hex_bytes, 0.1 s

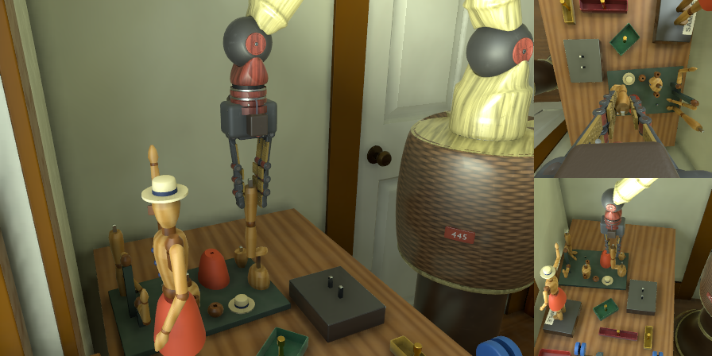R -36 329 766, -1 100 -1, -91 -1 -42, 25. Base. Camera 577, 0 36 93, 100 1 0

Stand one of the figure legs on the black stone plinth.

8AE7137EF800800800DFA800800800
